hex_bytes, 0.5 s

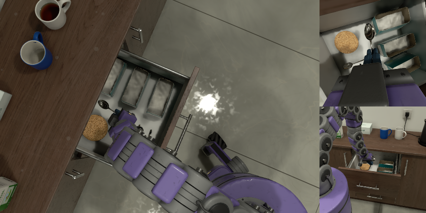R -146 1469 111, -24 87 43, 53 -25 81, 6. Base. Camera 1592, 0 100 9, 100 0 0

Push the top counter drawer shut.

8086DFBA9800800800FFF800800800
